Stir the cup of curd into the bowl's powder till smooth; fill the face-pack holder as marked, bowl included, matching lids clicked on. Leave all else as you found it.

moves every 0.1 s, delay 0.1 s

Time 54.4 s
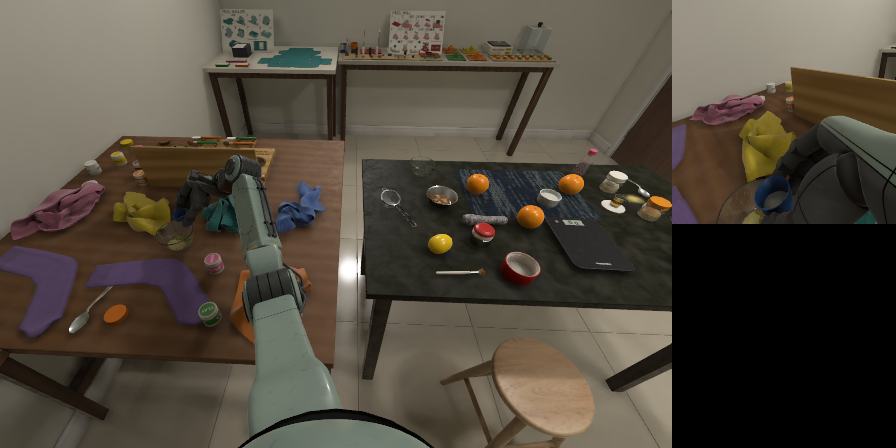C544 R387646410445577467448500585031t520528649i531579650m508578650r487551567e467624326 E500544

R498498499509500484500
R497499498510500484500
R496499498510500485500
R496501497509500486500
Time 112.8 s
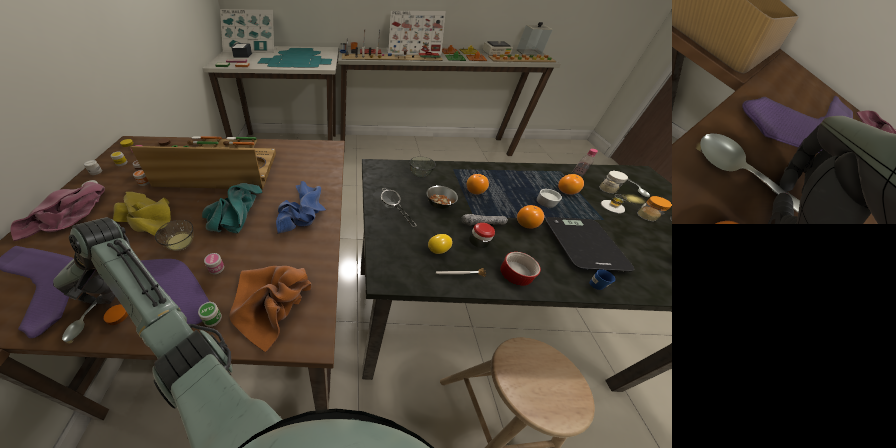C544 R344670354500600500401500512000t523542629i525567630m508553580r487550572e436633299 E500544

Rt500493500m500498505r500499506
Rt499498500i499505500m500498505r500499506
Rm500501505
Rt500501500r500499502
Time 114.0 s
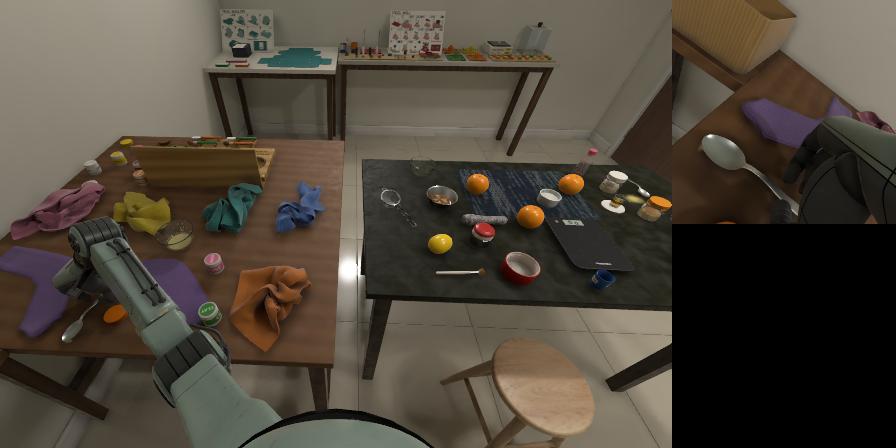C544 R344668354500600500401500512010t522536629i523577630m508552589r487548580e436633299 E500544

R500479500
R500483500
R500488500
R500494500
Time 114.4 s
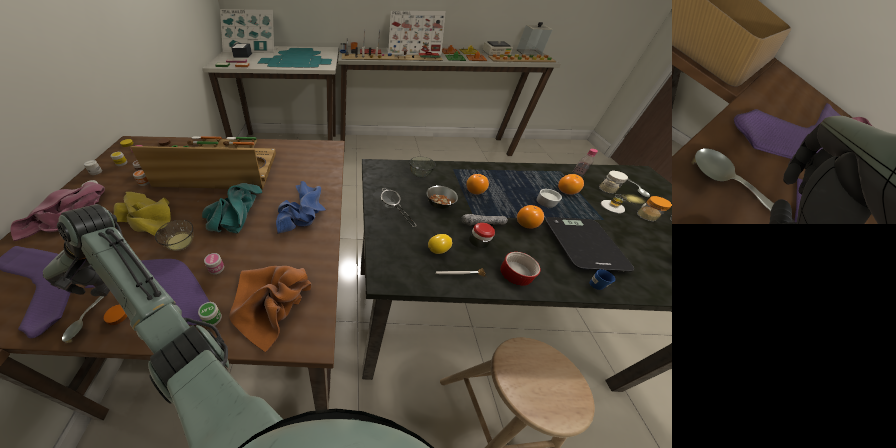C544 R344661354500600500401500512010t522536629i523577630m508552589r487548580e435631300 E500544

hold
R500500500
hold
Ri500500501
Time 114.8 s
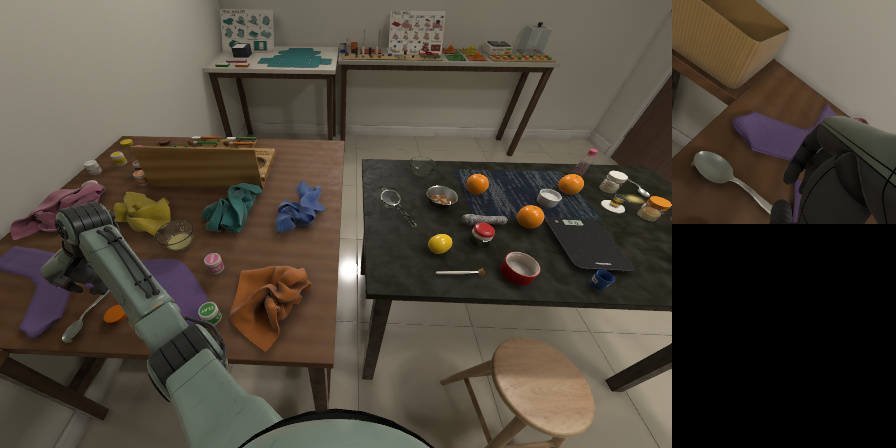C544 R344660354500600500401500512010t522536629i523577630m508552589r487548580e435631300 E500544

Rt500497504i499504507m500500505
Rt500485515i499518517m499502523
Rt499467520i501534518m498526549
Rt500460514i507537511m500564553
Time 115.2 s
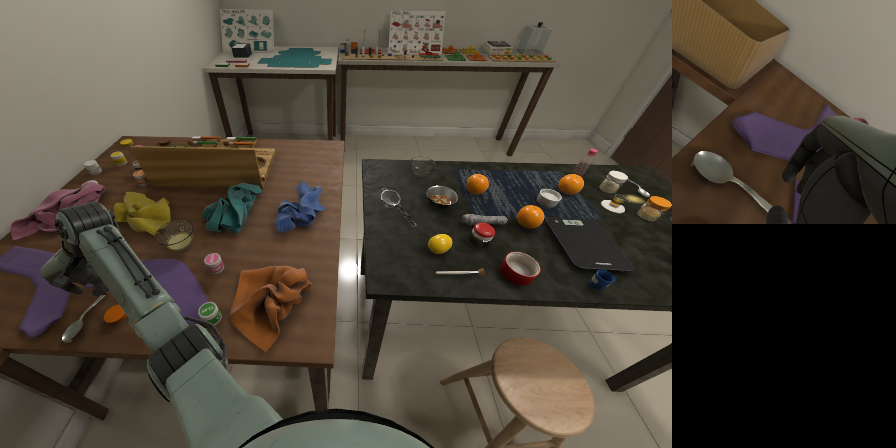C544 R344660354500600500401500512026t522526639i522590644m507552605r487548580e434631300 E500544

Rt500473505m501562534
Rt498485499i506510500m502542510
Rt497492498i503506499m501520500
hold
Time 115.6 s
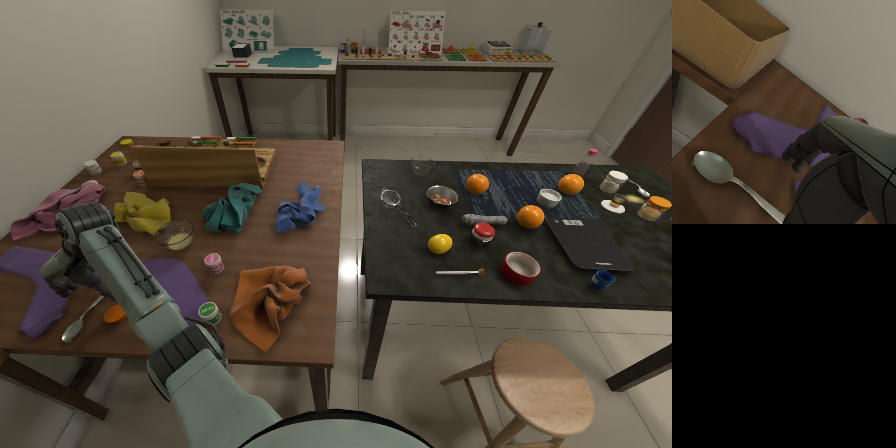C544 R344660354500600500401500512110t521491649i530622650m508617650r487548580e434631300 E500544

hold
R505495507500501500500
R510491516500502500500
R517486526500504500500
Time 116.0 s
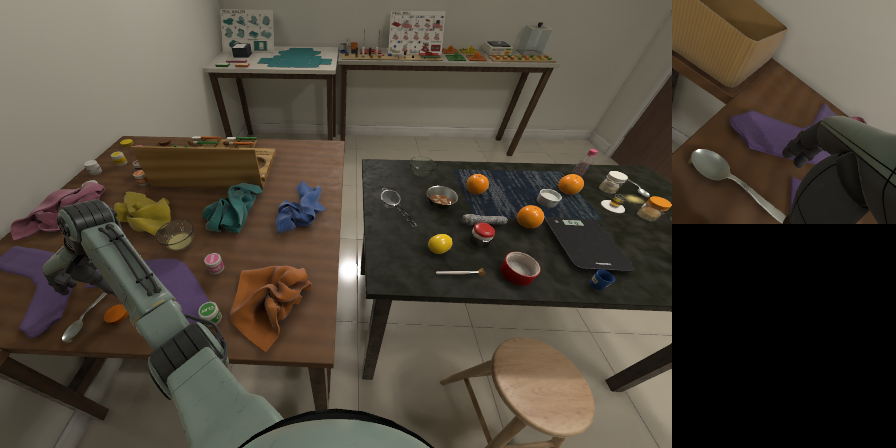C544 R346658356500600500401500513115t519487647i531625649m508625650r487548580e435630301 E500544

R522484534500505500500
R525484540500506500500
R527487541500506500500
R528490542500506500500
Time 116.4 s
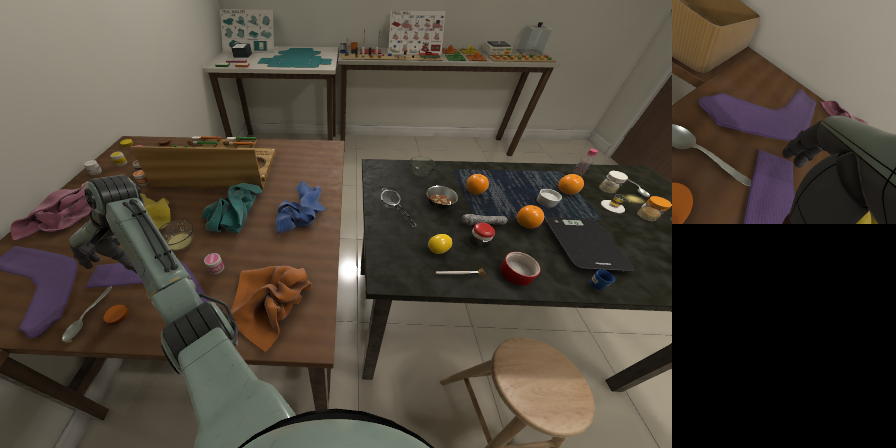C544 R356652372500600500402500521115t519487647i531625649m508625650r487549580e438626308 E500544

R528492543500506500500
R527492543500507500500
R527491542500507500500
R526491539501506500500
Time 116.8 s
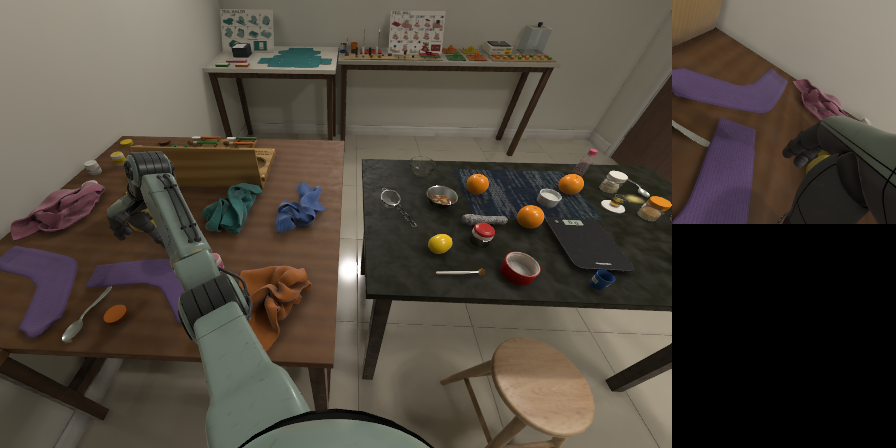C544 R368648391500600499405501531115t519487647i531625649m508625650r487549580e444619318 E500544

R523491536501505500500
R517493527501504500500
R511495517501503500500
R505498507
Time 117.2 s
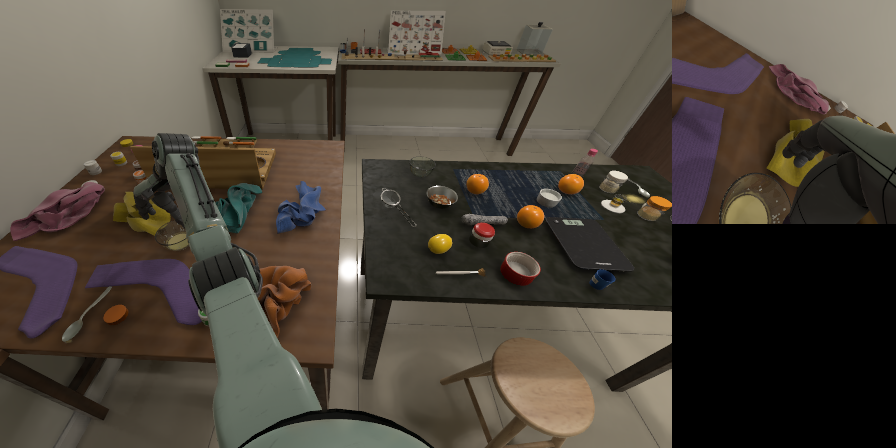C544 R377645405500600500407500538115t519487647i531625649m508625650r487549580e448610326 E500544

R502498502
hold
R500500500
R499502500
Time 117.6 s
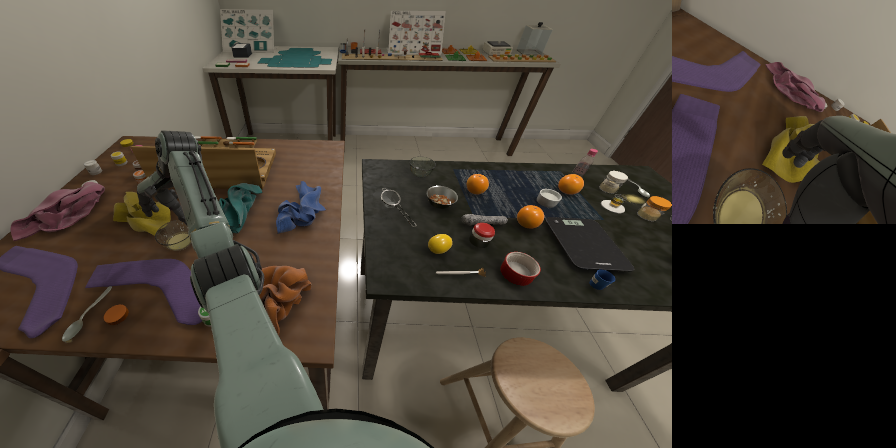C544 R378644406500600500408500538115t519487647i531625649m508625650r487549580e449609327 E500544

R499508498
R498516496
R497523495
R498526496
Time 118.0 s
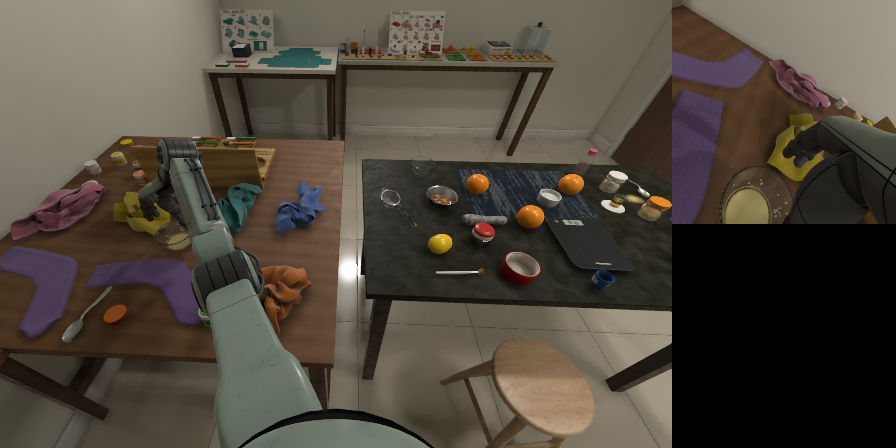C544 R378649405500600500408500538115t519487647i531625649m508625650r487549580e449611326 E500544

R499523497
R499516499
R500508500
R500502500
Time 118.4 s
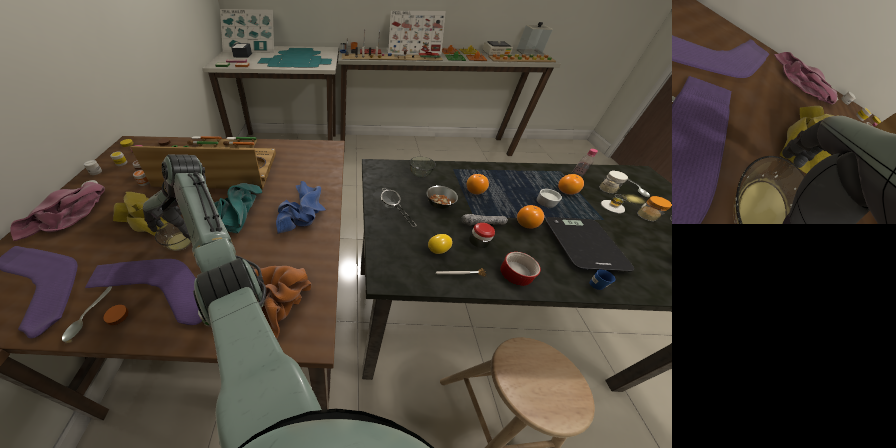C544 R377658404500600500408500538115t519487647i531625649m508625650r487549580e449615324 E500544

hold
hold
Rt500503501i500493501m500497500
Rt500505501i500491501m500495500
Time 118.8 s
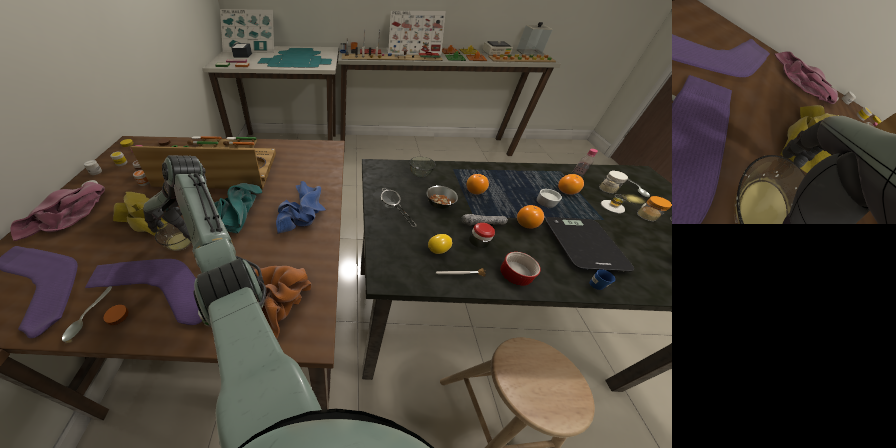C544 R377658404500600500408500538115t519487647i531625649m508625650r487549580e449615324 E500544

hold
Rt500502501i500494500m500495500
Ri500495500m500495500
Ri500495500m500495500
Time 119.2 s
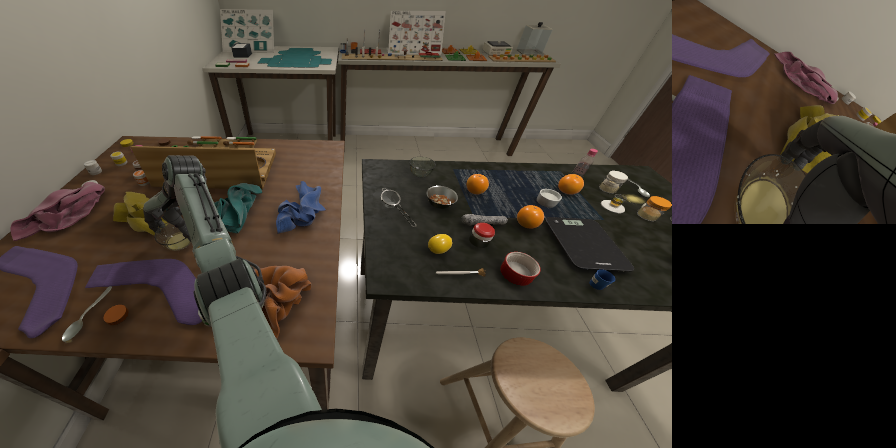C544 R377658404500600500408500538107t519491648i531614650m508619650r487549580e449615324 E500544

Ri500495500m500495500
Ri500494500m500495500
Ri500500501m500495500
Ri500501500m500495500
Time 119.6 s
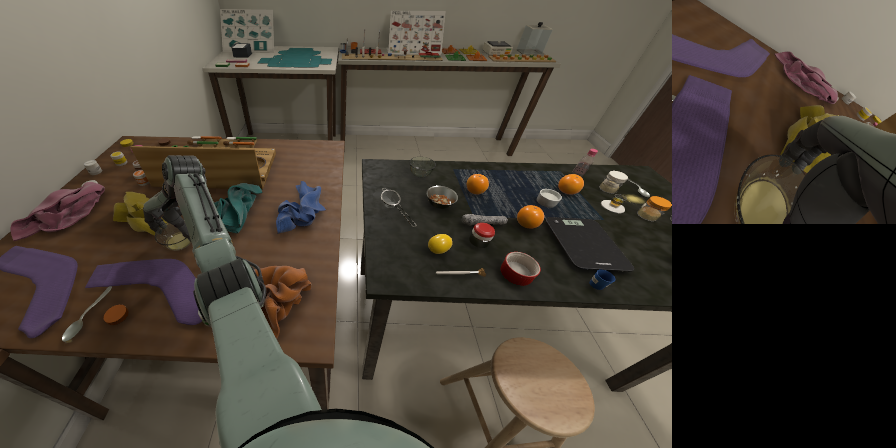C544 R377658404500600500408500538102t519490648i531609650m508612650r487549580e449615324 E500544

Rm500495500
Ri500501500m500495500
Rt500505501i500499500m500499500
Rt500511503i500496501m500497500r500500497
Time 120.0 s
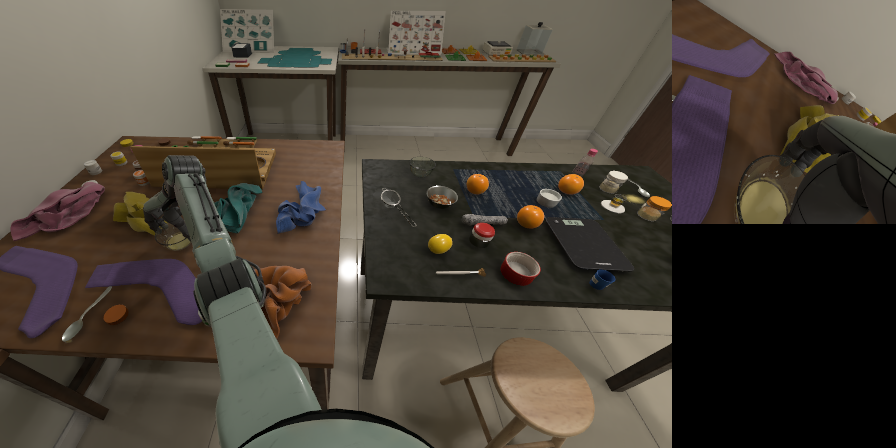C544 R377658404500600500408500538101t519490648i531612650m508608650r487549580e449615324 E500544

Rt500517503i499492500m500494499r500500496
Rt500517503m500492500
R500495500m500492499r500500497
R500486500t500514502i500493501r500500497
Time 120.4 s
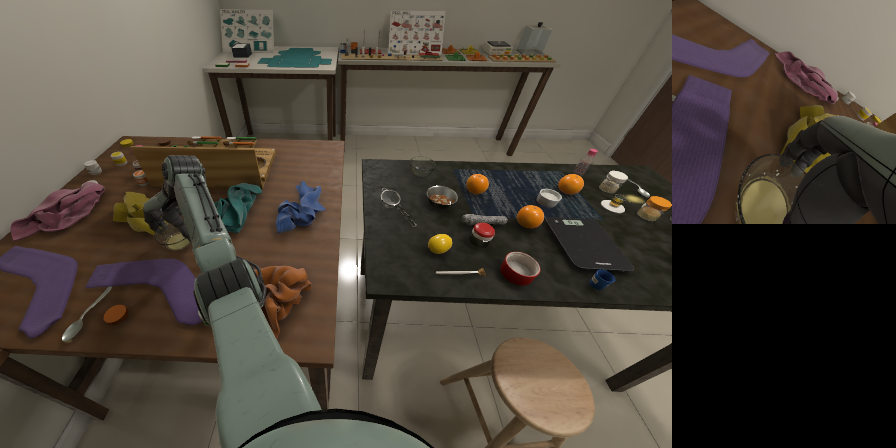C544 R377658404500600500408500538097t519494649i531610650m508609650r487549576e449615324 E500544

R503476501500501500500r500500497
R508471503500503500500r500500497
R518473509500507500500r500501497
R531480516500513500500
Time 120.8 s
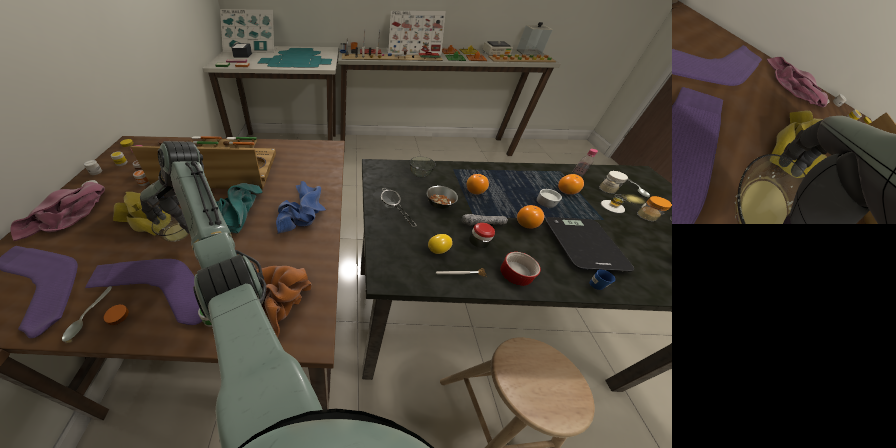C544 R380648405500600500409500541096t520494649i531610650m508609650r487549572e449613325 E500544

R540486520499517500500r500501497
R544487520499518500500
R546486519500518500500
R546486518500518500500r500501498
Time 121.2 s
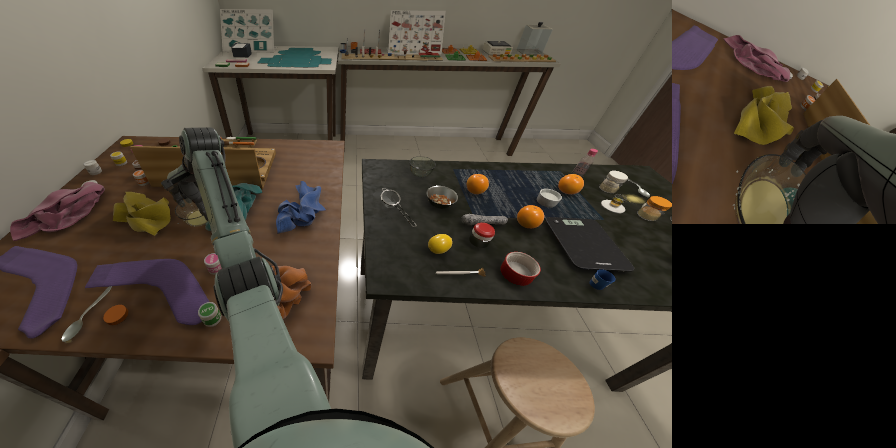C544 R397641414500600500423500563096t519494649i531610650m508609650r487550569e456617326 E500544

R546487517500519499500
R547486516500519499500
R547486514500518499500
R547486512500518499500
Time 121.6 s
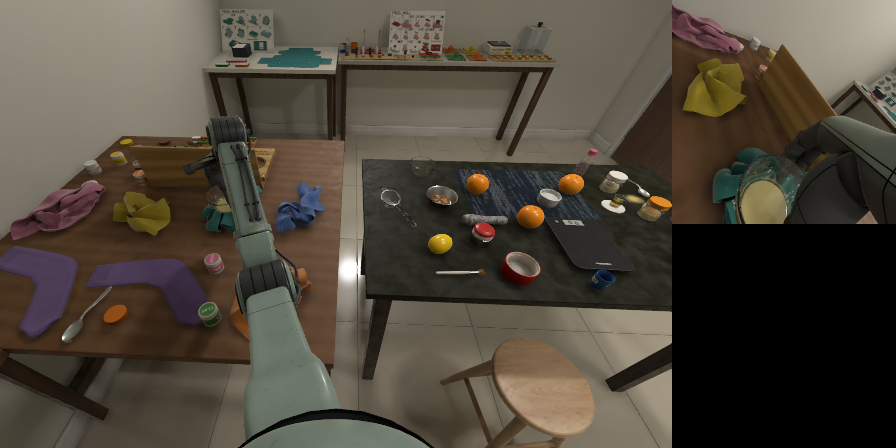C544 R419635421499600500444500583096t519494649i531610650m508609650r487551567e464620328 E500544

R548486511500519499500
R548487511500519499500
R547487509500518500500
R548486508500518500500
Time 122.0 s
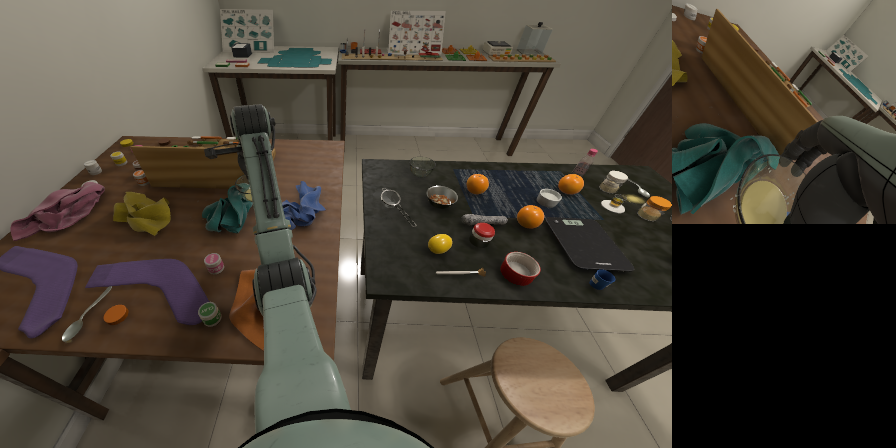C544 R440629426499600500470500596096t519494649i531610650m508609650r487551567e471621330 E500544

R549486507500518499500
R549486506500519499500
R549486505500519499500
R548486505500518499500
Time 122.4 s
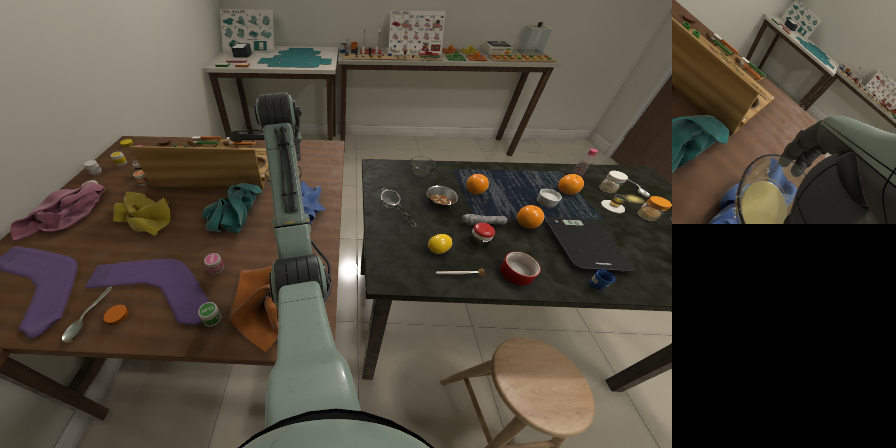C544 R462623429499600500499500600096t519494649i531610650m508609650r487551567e478620332 E500544

R548486505500518499500
R549486505500519499500
R549486504499519499500
R549486503499518500500
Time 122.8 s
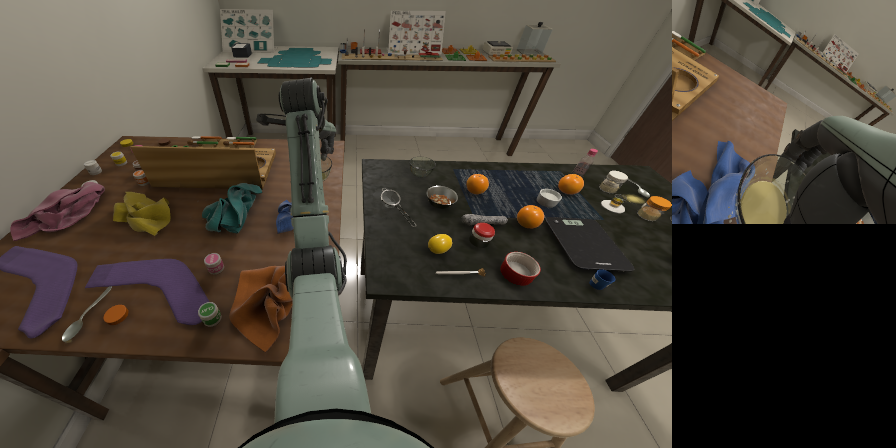C544 R484617431500600500528500596096t519494649i531610650m508609650r487551567e485616335 E500544

R549486502500518500500t499513503r500501500
R548486501500519499500
R547486500500519499500
R548486498500518499500
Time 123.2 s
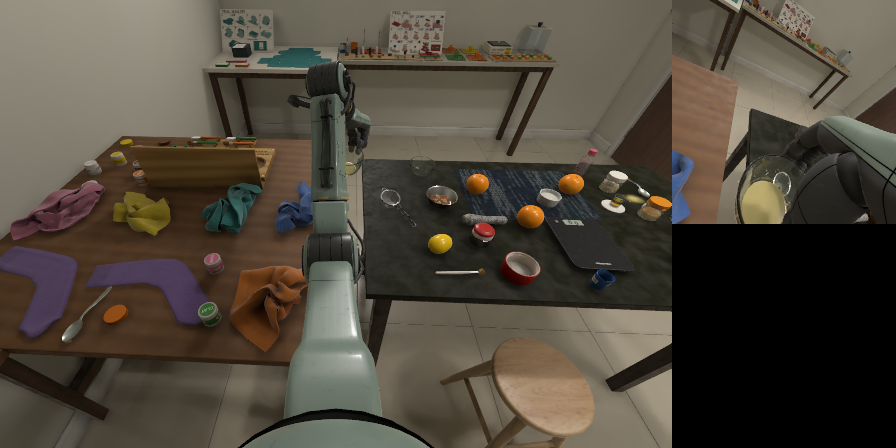C544 R506611432499600500554501584098t519493649i531610650m508609650r487552567e493610338 E500544

R549486497500518499500
R548486496500518499500
R547486495500518499500
R547486494500519499500
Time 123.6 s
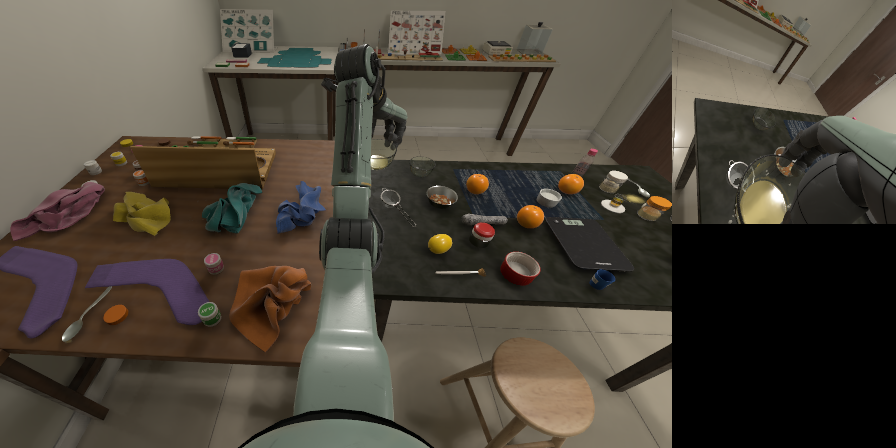C544 R528605430500600500576501565098t519493649i531610650m508609650r487552567e501603341 E500544

R547486492500519500500
R547486491500518500500
R546486490500518499500
R543487490500517499500
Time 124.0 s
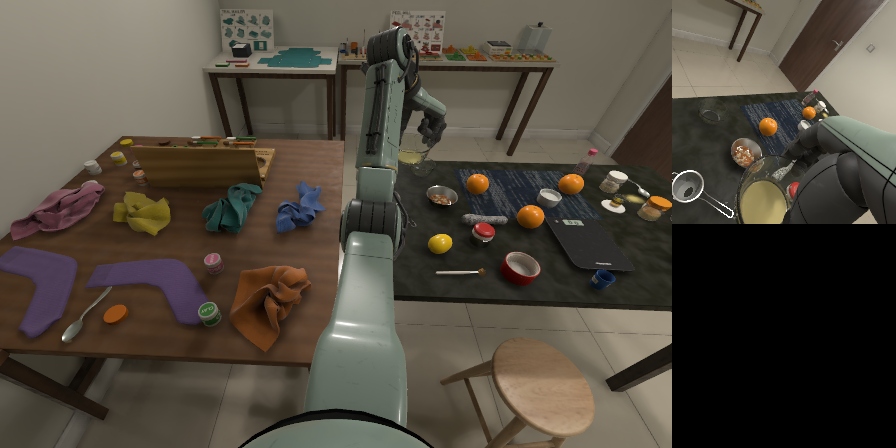C544 R549600427499600500591501541098t519493649i531610650m508609650r487552567e511594342 E500544

R535489491500514499500
R525492493500510499500
R514495496500506499500
R505498498
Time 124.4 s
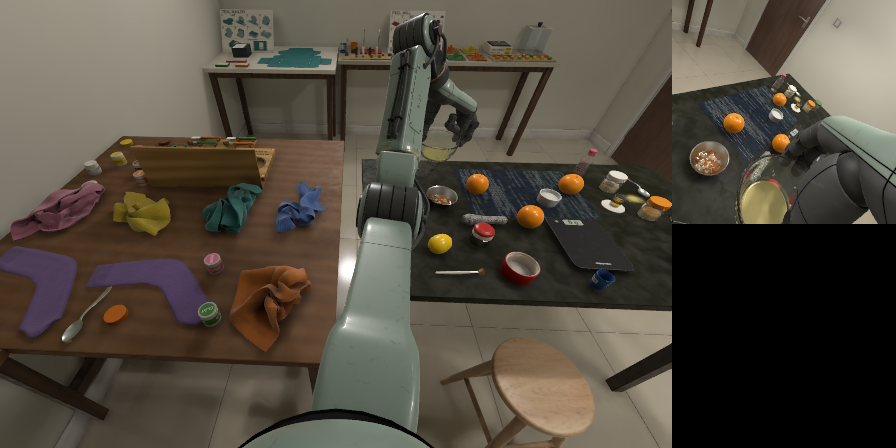C544 R563595423500600500597500522098t519493649i531610650m508609650r487552567e518586343 E500544

hold
hold
hold
Rt501514503i499493501m501492500
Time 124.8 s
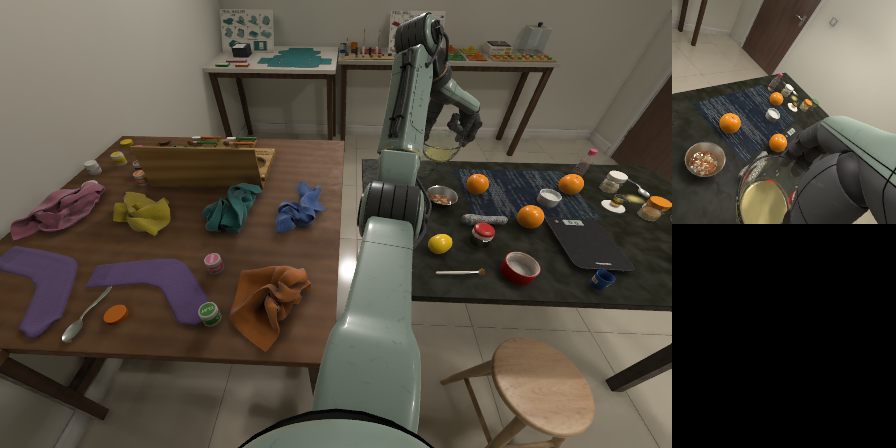C544 R564595423500600500598500521098t519493649i531610650m508609650r487552567e518586342 E500544

B497500505
B491500514
B483500524
R498497498 B477499533
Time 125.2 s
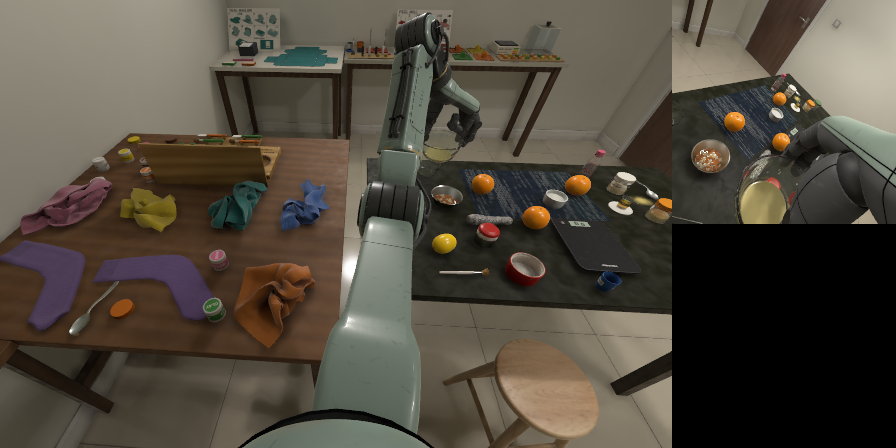C544 R564596423500600499598500522098t520493649i531610650m508609650r487552567e519586342 E500544

R498497498 B472499542
B467499548
R499500500 B463498553
B461498559
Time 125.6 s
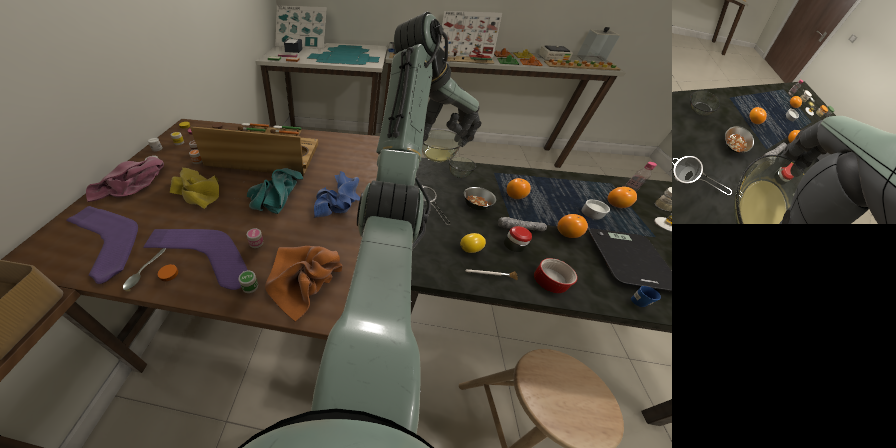C544 R563595423500600499598500521098t520493649i531610650m508609650r487552567e521585344 E500544

R498498499501499500500 B459498561
B457497562
B457497562
B459498559
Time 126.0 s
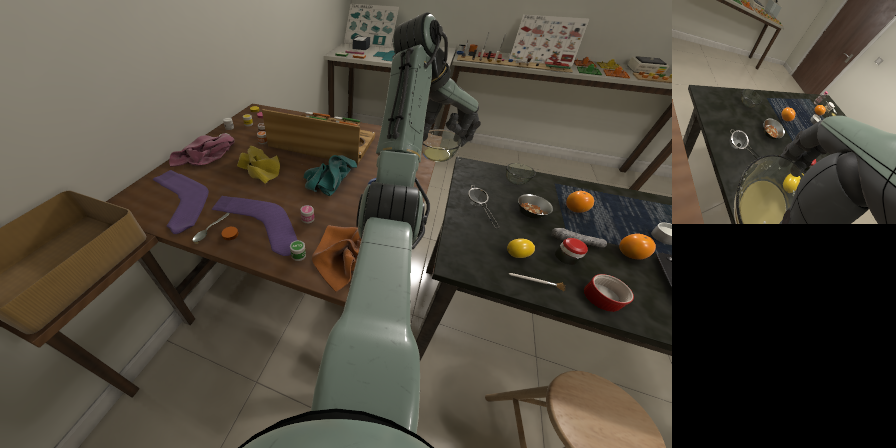C544 R563595423500600500597500522097t520493649i531610650m508609650r487552567e521586344 E500544

B462498555
R502501500 B465498552
B468498546
B473499538
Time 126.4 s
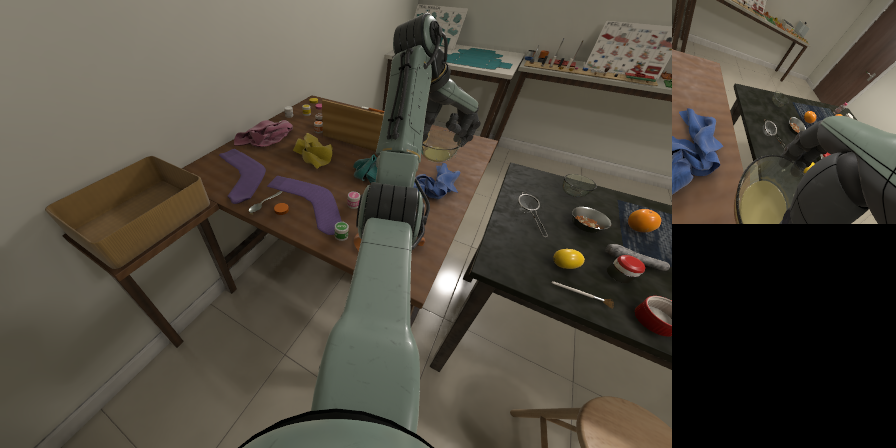C544 R563595423500600500597500522097t520493649i531610651m508609650r487552567e520586344 E500544

R501499500 B480499529
B486499520
R502501501 B492499511
R502501500499501501500 B499499505
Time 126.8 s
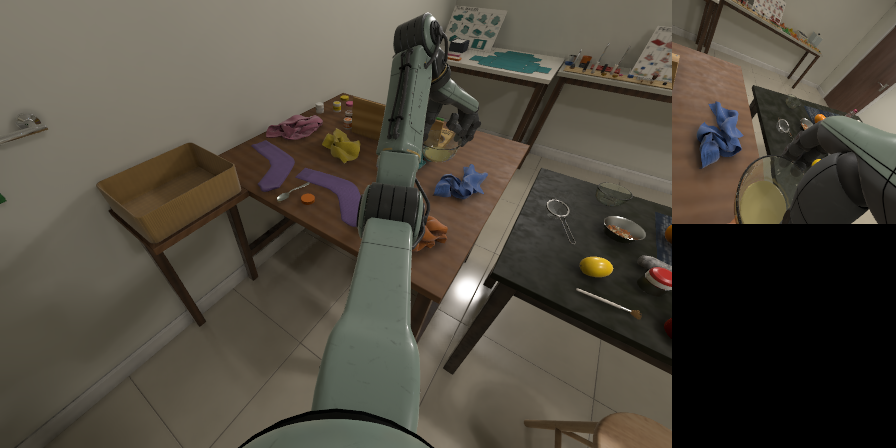C544 R563595423500600500597499522097t520493649i531609651m508609650r487552567e518586343 E500544

B508499508
R500500501500500500500 B516500517
B525500528
R496501503 B533501536
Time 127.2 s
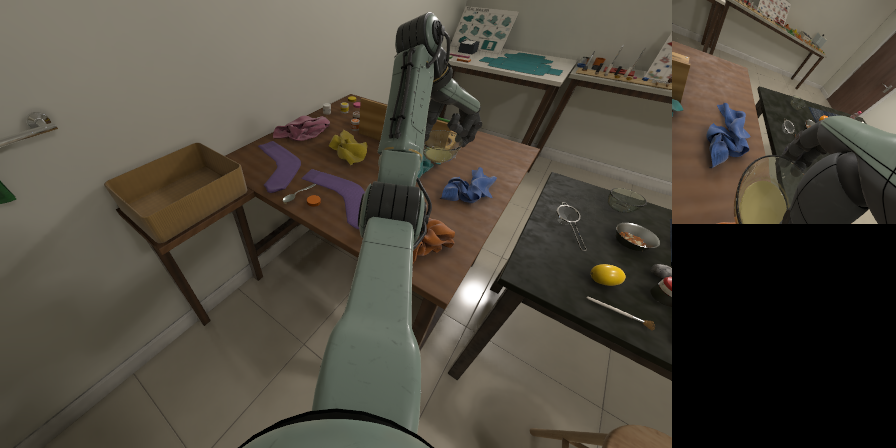C544 R564595423500600500598500522097t520493649i531609651m508609650r487552567e519586341 E500544

B540501543
B546502549
B551502554
R498500501 B555503558
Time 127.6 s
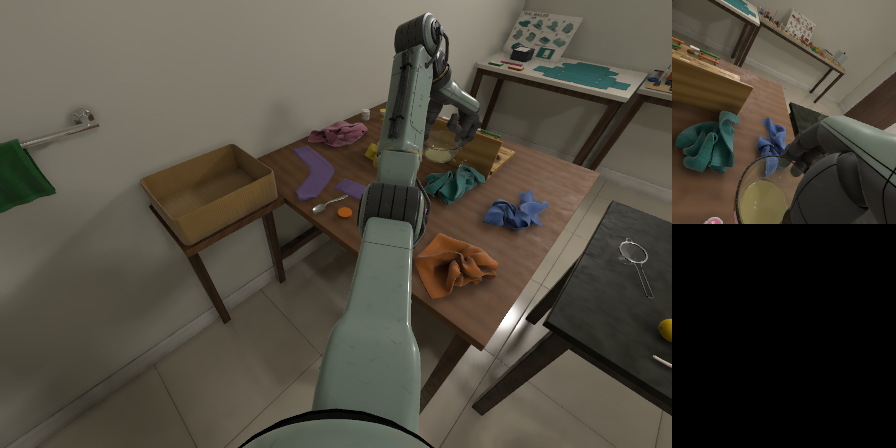C544 R563595423500600500598500522097t520493649i531609651m508609650r487552567e520586339 E500544

B558503560
R498499501 B560504561
B560504561
B558504559
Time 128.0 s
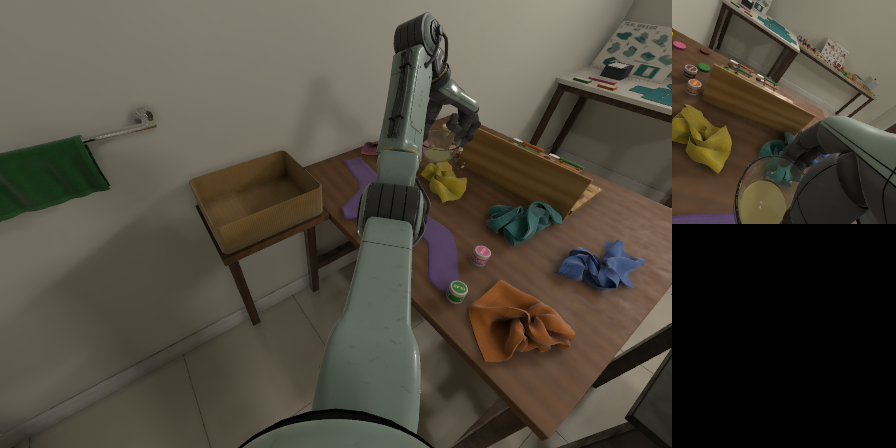C544 R563595423500600500598500522097t520493649i531609651m508608650r487552567e521586338 E500544

B556503556
B553503552
B547503547
R500499499 B541502541
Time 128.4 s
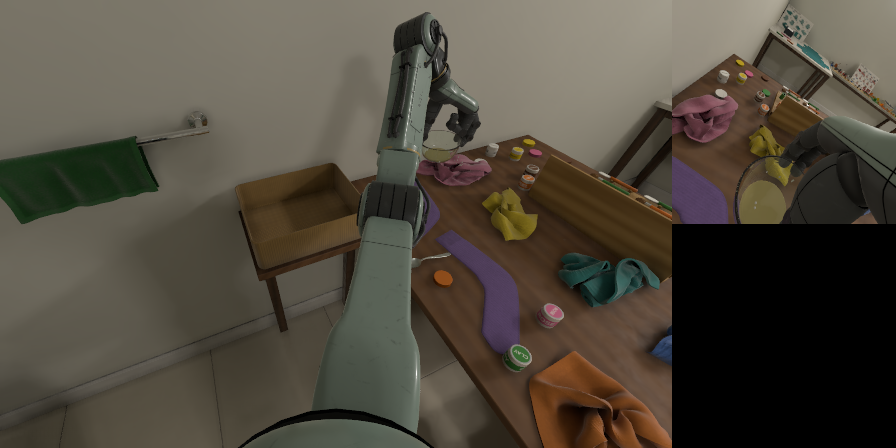C544 R563596423500600500598500522097t520493649i531609651m508608650r487552567e520585339 E500544

B534502532
B527502525
R501498498 B518501517
R502498497 B509501507
